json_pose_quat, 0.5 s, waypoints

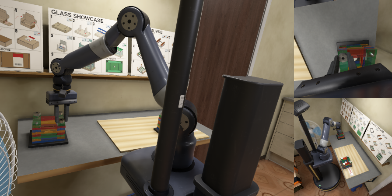R 418 338 110, 0 0 -100, -15 99 0, 26. Base. Camera -429 487 463, 80 -54 -26, -52 -84 14
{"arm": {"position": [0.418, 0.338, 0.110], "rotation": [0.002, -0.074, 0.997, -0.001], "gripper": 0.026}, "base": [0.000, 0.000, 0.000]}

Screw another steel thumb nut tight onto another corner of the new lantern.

{"arm": {"rotation": [0.001, -0.079, 0.997, -0.002], "gripper": 0.038}}
